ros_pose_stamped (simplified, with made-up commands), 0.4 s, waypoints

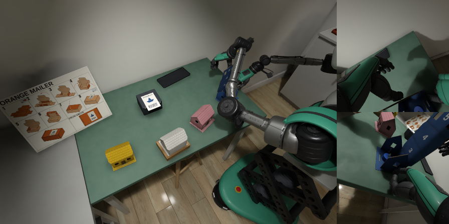R 509 -120 5, 2 6 -100, 36 93 6, 0, tips 32 78 95, 29 111 121, 5 40 64, -10 38 59, -22 37 54. L 596 -12 160, -12 -1 -99, -99 -8 12, 70, tips 15 -4 125, 21 -89 126, 4 -89 126, -13 -90 122, -27 -91 108. Base. Camera 95 716 861, 49 -33 -80, -58 -81 -2
right_pose: {position: {x: 0.5089, y: -0.1204, z: 0.0049}, orientation: {x: 0.184, y: 0.982, z: 0.031, w: 0.004}}
right_gripper: {position: 0.0000}
right_thumb: {thumb_x: 0.0325, thumb_y: 0.0782, thumb_z: 0.0947}
right_index: {index_x: 0.0293, index_y: 0.1110, index_z: 0.1210}
right_middle: {middle_x: 0.0051, middle_y: 0.0402, middle_z: 0.0640}
right_ring: {ring_x: -0.0098, ring_y: 0.0378, ring_z: 0.0588}
right_little: {little_x: -0.0222, little_y: 0.0374, little_z: 0.0543}
left_pose: {position: {x: 0.5960, y: -0.0119, z: 0.1603}, orientation: {x: 0.732, y: -0.678, z: -0.041, w: 0.046}}
left_gripper: {position: 0.0700}
left_thumb: {thumb_x: 0.0154, thumb_y: -0.0038, thumb_z: 0.1247}
left_index: {index_x: 0.0214, index_y: -0.0886, index_z: 0.1258}
left_middle: {middle_x: 0.0042, middle_y: -0.0890, middle_z: 0.1257}
left_ring: {ring_x: -0.0126, ring_y: -0.0899, ring_z: 0.1216}
left_little: {little_x: -0.0273, little_y: -0.0913, little_z: 0.1085}
base: {forward: 0.0000, left: 0.0000, turn_left: 0.000}

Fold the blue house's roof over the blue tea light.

right_pose: {position: {x: 0.5084, y: -0.1208, z: 0.0010}, orientation: {x: 0.184, y: 0.983, z: 0.021, w: 0.003}}
right_thumb: {thumb_x: 0.0324, thumb_y: 0.0780, thumb_z: 0.0949}
right_index: {index_x: 0.0281, index_y: 0.1068, index_z: 0.1222}
right_middle: {middle_x: 0.0050, middle_y: 0.0402, middle_z: 0.0639}
right_ring: {ring_x: -0.0098, ring_y: 0.0378, ring_z: 0.0587}
right_little: {little_x: -0.0218, little_y: 0.0376, little_z: 0.0550}
left_pose: {position: {x: 0.5410, y: -0.0126, z: 0.1390}, orientation: {x: 0.732, y: -0.672, z: -0.075, w: 0.080}}
left_gripper: {position: 0.0699}
left_thumb: {thumb_x: 0.0155, thumb_y: -0.0039, thumb_z: 0.1247}
left_index: {index_x: 0.0214, index_y: -0.0888, index_z: 0.1258}
left_middle: {middle_x: 0.0042, middle_y: -0.0891, middle_z: 0.1257}
left_ring: {ring_x: -0.0126, ring_y: -0.0900, ring_z: 0.1216}
